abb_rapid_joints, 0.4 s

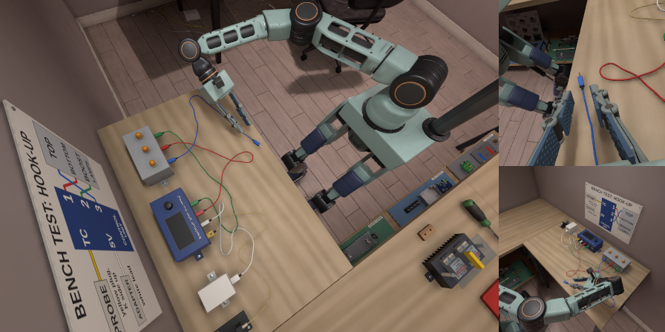R joints 73 89 77 58 -39 108 61, 425 -251 62, -23 75 -62, 96 29 -2, 30. Torso joints 344. Camera 682 101 744, -26 -28 -93, -84 54 7
MoveAbsJ [73.0,89.2,77.0,58.1,-39.0,107.7,61.0], vmax, fine, tool0;
g_MoveTo 30.0;
Set_torso [344.4];

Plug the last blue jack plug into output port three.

MoveAbsJ [75.7,89.4,76.0,66.2,-38.5,102.5,63.7], vmax, fine, tool0;
